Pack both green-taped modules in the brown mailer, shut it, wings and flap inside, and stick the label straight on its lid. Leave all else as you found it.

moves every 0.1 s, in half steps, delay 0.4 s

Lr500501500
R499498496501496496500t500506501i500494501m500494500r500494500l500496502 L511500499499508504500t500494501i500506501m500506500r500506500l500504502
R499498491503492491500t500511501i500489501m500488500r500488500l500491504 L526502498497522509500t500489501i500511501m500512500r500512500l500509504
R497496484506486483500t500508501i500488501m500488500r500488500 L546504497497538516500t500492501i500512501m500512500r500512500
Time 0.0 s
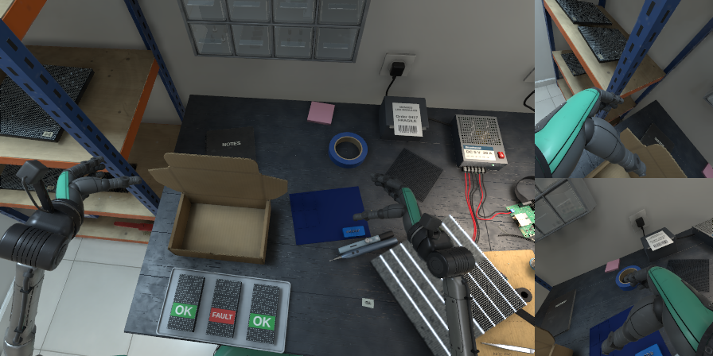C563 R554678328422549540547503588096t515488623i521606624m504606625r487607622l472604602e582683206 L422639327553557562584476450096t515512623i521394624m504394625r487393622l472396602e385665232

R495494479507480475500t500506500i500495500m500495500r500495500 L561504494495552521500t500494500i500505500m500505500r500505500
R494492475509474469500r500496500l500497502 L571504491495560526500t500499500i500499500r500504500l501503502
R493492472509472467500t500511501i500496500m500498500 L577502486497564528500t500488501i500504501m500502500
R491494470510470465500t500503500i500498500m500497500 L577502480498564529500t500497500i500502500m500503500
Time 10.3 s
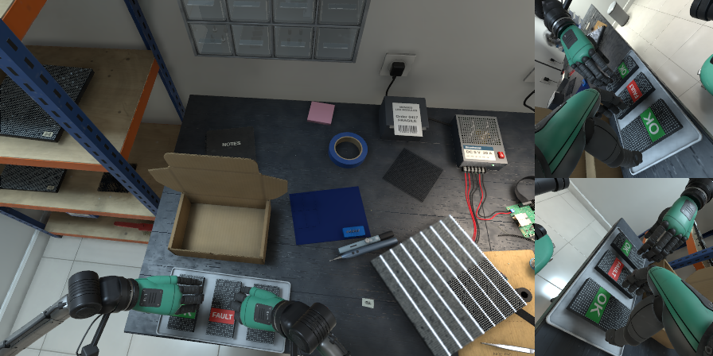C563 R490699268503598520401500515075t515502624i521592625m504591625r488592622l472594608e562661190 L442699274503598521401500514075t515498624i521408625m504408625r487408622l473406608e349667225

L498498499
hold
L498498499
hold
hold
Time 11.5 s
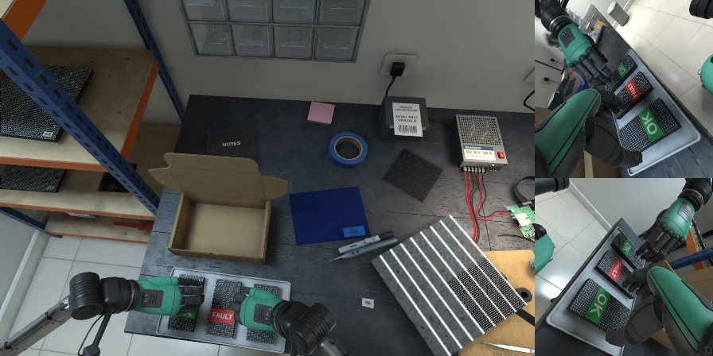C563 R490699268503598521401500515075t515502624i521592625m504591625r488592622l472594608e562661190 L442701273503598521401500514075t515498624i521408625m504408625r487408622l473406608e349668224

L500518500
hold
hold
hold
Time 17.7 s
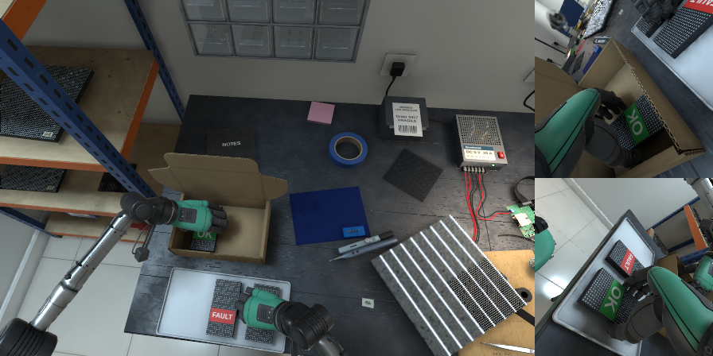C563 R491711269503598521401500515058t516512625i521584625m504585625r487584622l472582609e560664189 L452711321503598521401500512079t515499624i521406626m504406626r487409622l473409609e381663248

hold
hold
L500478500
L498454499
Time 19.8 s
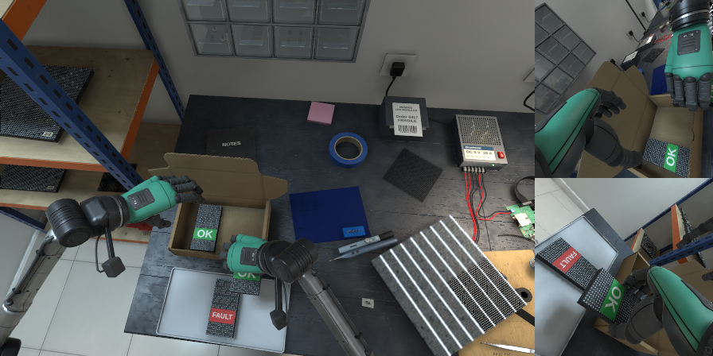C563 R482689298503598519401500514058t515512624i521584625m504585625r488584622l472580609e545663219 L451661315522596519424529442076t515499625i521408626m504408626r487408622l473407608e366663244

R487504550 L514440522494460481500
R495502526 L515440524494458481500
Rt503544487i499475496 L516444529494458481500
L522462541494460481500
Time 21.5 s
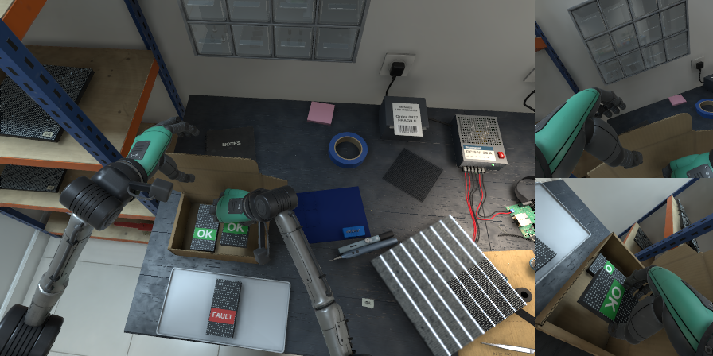C563 R476691320503598521401500513058t515512624i521584625m504585625r487584622l472580609e529658234 L460638334536588530495534406076t515499625i521408626m504408626r487408622l473407608e388656254

R501550498 L509520505t500490500i500512500m500506500r500506500l500504500
R500534500 L509518505t500491500i500506500m500506500r500505500l500503500e498500499
R501526498 L507516504t500497500i500504500r500503500e493496502
R501514498 L503508503t500501500m500501500e493494502
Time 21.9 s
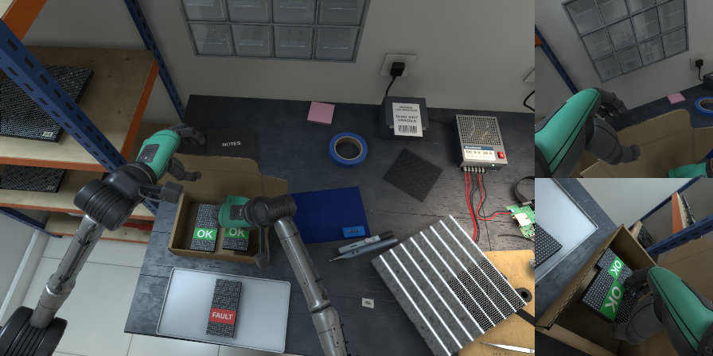C563 R476704320503598520401500513058t515512624i521584625m504585625r487584622l472580609e527662232 L462644336536588530495534406049t515486625i521421626m504422626r487422622l473425609e389658253

Lt500495499i500504499m500503499e496498501
R500504500 Lt500498500i499500500m500501500
Li500499500m500501500
hold
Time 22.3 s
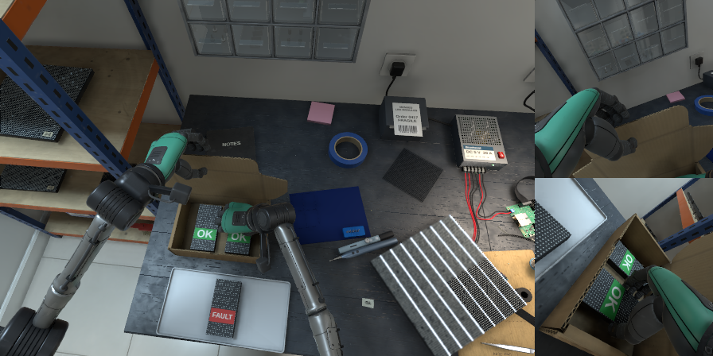C563 R476711320503598521401500513058t515512625i521584625m504584625r487584622l472580609e526663232 L464647337536588530495534406032t516477625i521430626m504430626r487429622l473428609e388658253

Rt500523496i500487499m500492499r500497500 Lt499495500i500505500m500506500r500505500l500505500
R500500500t499500500i499500500m500499500r500499500
Rt500499500i500501500m500501500r500501500l500501500 Lt500495500i500506500m500506500r500505500l500505500
Rt500499500i500502500m500502500r500502500l500502500 Lt500499500i500501500m500501500r500504500l500505500
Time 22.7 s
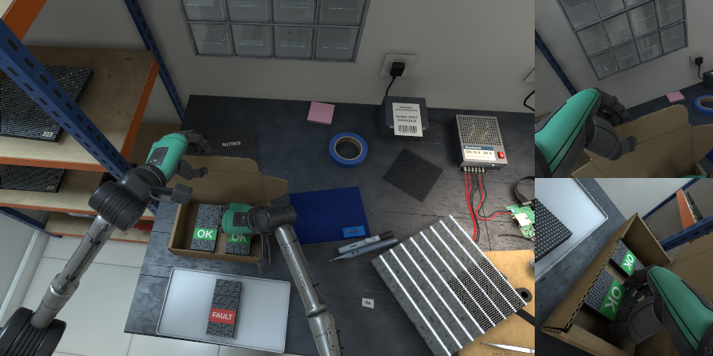C563 R476711320502598521401500513058t515512625i520584625m504584625r487584622l472580609e526663232 L464647337536588530495534406030t515476625i521431626m504431626r487430622l473428609e388658253

Rt501500500i500503500m500503500r500503500l500503500 L500500500t501491498i500505499m500503499r500503500
Rt500499500i500503500m500503500r500503500l500504500 Lt500498500i500502500m500501500
R500504500502500501500t500491499i500510500m500508500r500508500l501508500 Lt500494498i500504499m500503499
R500508500508500501500i501513500m500508500r500509500l501509499 Lt501488496i500507498m500504499
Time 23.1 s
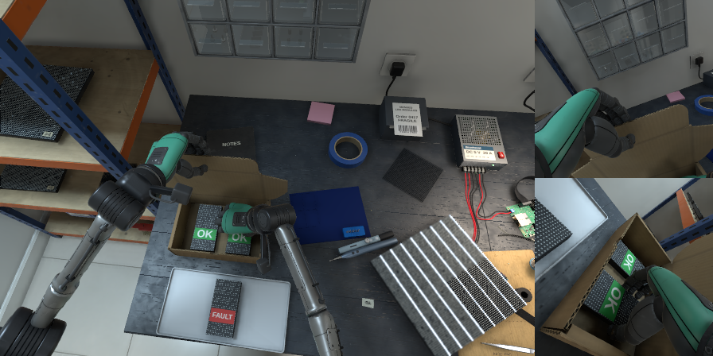C563 R476711320503598521401500513062t515508624i520585625m504586626r487585622l472581609e526663232 L464647337536588530495534406019t515471625i521437626m504437626r487436622l472434610e388658253

R501514498511500498500t500494500i501514500m500505500r500506500l501506499 Lt500501501i500499500m499500500
R499518497511500498500t500499501i502511499m500500499r500500499l500503499 Li500498501m500499501
R497518497508500496500t500501501m500497500r500498500 Lt499508503
Rt501503501i501497500m500498500l499502500 Lm500499500
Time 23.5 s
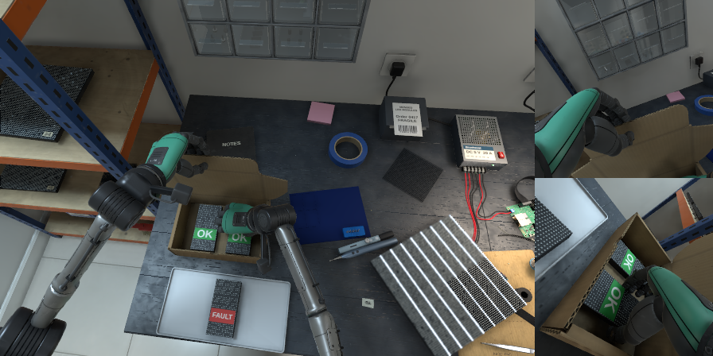C563 R476711320502597523401499513076t515502624i520592626m504593626r487593622l473590609e526664231 L464647337536588530495534406008t515463623i521441625m504440625r488438622l472436610e388658253

Ri500494500
Rt501503500i500492501
Ri500491501
Ri500493502m500499500
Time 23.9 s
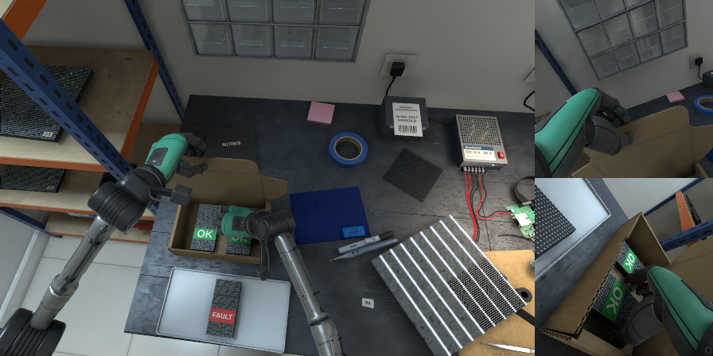C563 R476711320503596529401500513084t514499624i521603625m504592625r487593622l472593608e528666229 L464647337536588530495534406013t515467625i521439625m504439626r488438622l472436610e388658253

R504516501t501515502i500488503m500496500
Rt502526501i500482503m500493500 L502500505
Rt502529500i500480502 L502502505
hold
Rt503513498m500495499r500492500l500494501
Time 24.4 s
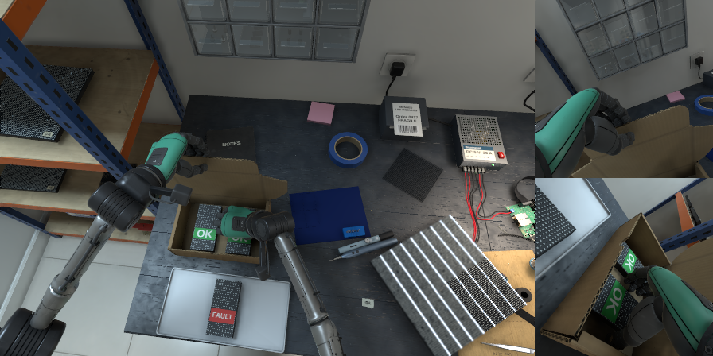C563 R475711320503596529401499512084t514497624i520601624m504591625r487593622l472592608e527666229 L464647337536588530495534406014t515468625i521439626m504439625r488438622l472436610e388658253

Rt502502499i501491500r500490500l500492501
Rt502493500i501497500m500495500r500491500l500493500
R507520498499502497500m500496500r500501500 Lt500496500i500503500m500503500r500503500l500504500
Rr500501500 Lt500493500i500505500m500505500r500505500l500506500
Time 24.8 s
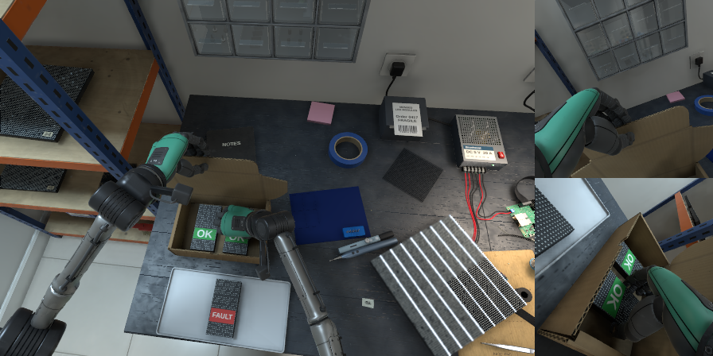C563 R475711321503596530401499513062t513514625i520593626m504589626r487591622l472591609e527666229 L464647337536588530495534406014t515468625i521439626m504439625r488438622l472436610e388658253

Li500506500r500505500l500506500
Lt500494500i500506500m500505500r500505500l500506500
Lt500494500i500506500m500505500r500505500l500506500
Lt500498499m500505500r500505500l501501499
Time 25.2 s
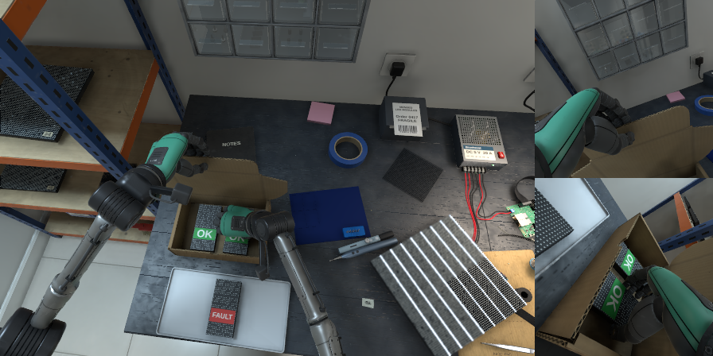C563 R475711321502595530401498513064t512510624i520592625m504587626r487587622l473583609e527666229 L464647337536588530495534406009t515465625i521441626m504441625r487440622l472440610e388658253

Lt501489496i500505498m500501499r500507500l501503499
Lt503473488i499512494m501504497r500506499l501503499
Lt505459478i498519490m501508495r501505498l500502499
Lt506456474i498522489m501509495r502508496l501503499
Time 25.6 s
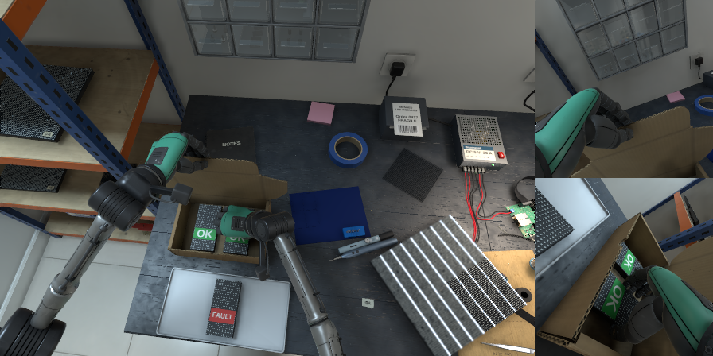C563 R475711321503595530401499513065t512510624i520593625m504587626r487587622l473584609e528666229 L464647337536588530495534406001t515462626i521446626m504446626r487446622l472444610e388658253

Ll501504499
L501500504t506459475m500510495l501504499
Li499523488
Ll502504499
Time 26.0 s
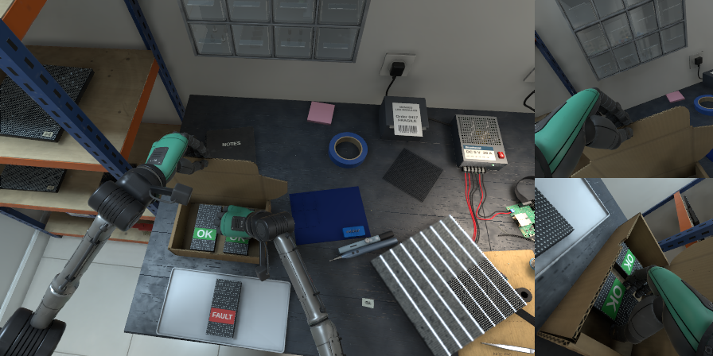C563 R475711321503595530401499513065t512510624i520593625m504587626r487587622l473584609e528666229 L464647337536588530495534406000t515459624i521447626m505447625r487447623l472444609e388658253

L499502502501496498500
L499502496507496498500
L499504489518496498500
L498506482527496496500
L496508475534494495500
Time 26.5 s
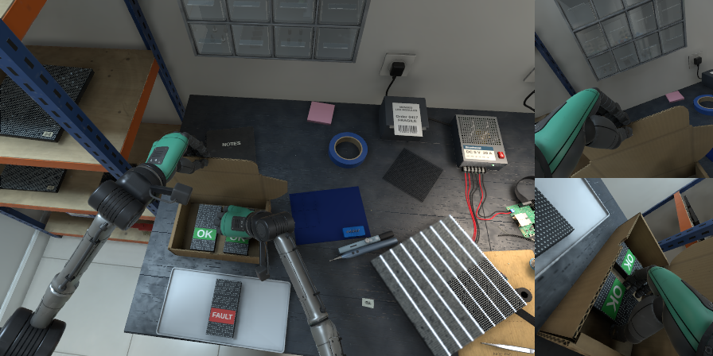C563 R475711321503595530401499513065t512510625i520593625m504587626r487587622l473584609e528666229 L464647337536588530494534406000t515459624i520447626m503447625r487447623l472444610e388658253

L496508473538494494500
L496510473541494493500
L497512478542496493500
L496514480542498495500
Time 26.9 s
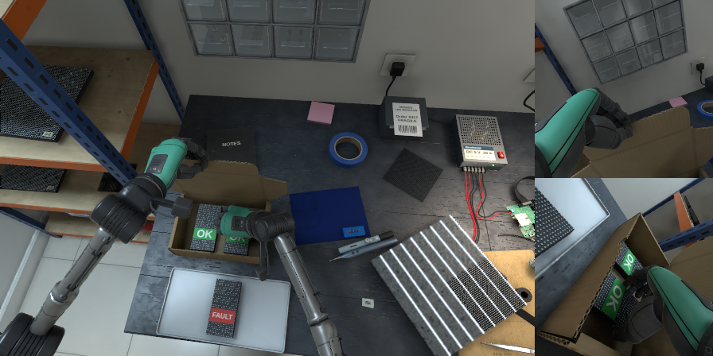C563 R475711321503595530401499513065t512510625i520593625m504587626r487587622l473584609e528666229 L464648334538583542496547412000t515459624i520447626m503447625r487447623l472443610e384664248

L496516482542498495500e487542447
L497518484542498495500e494544443
L496522486542500495500
L497526490541502497500t505460477m502509495r501509495l501507498
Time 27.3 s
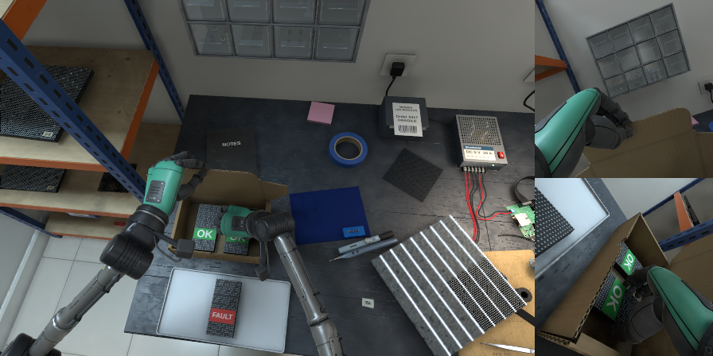C563 R475711321503595530401499513065t512510625i520593625m504587626r487587622l473584609e528666229 L463648330540566564500570428000t515459624i520447626m503447625r487447623l472442610e379674238

L496528492539502498500
L497532497534500499500e539540437
L498538499533500503500e517522463
L499546502533502509500e482498498
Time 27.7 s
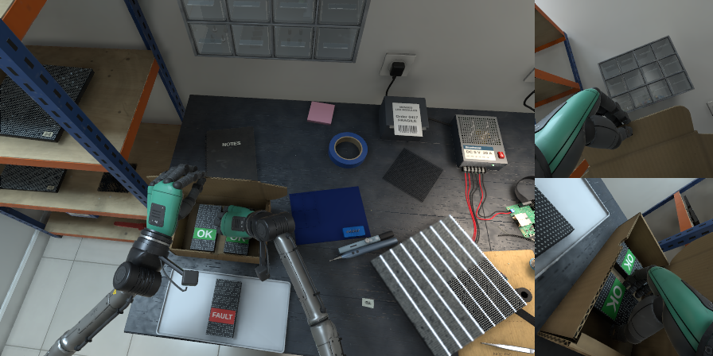C563 R475711321503595530401499513065t512510625i520593625m504587626r487587622l473584609e528666229 L463650326543544579501587451000t515458624i520445626m503446625r487447623l472442610e378682227

L499550504534502512500t504463478i499526487m500511494
L501548504534502512500
L501544504530502510500
L501536504523502508500
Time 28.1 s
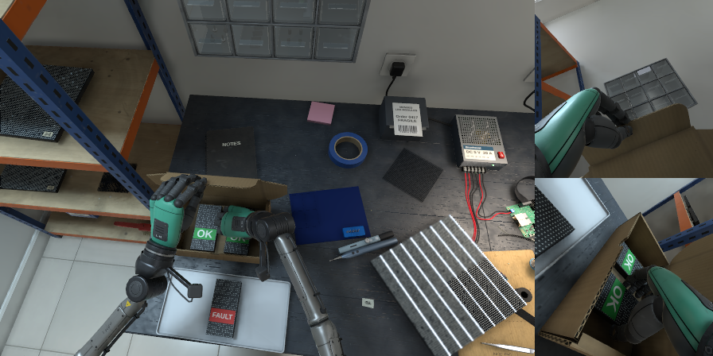C563 R475711320503595530401499513065t512510625i519593625m504587626r487587622l473584609e528666229 L462654324544524586497597474000t516457624i520445626m505446625r487447622l471445610e380686220

R505510498 L501524504
R505492498 L500510506495500502500
R503474497 L500496506481500500500
R501458498t501496500i501499500m500503500r500506500l500502500 L501486504473500499500
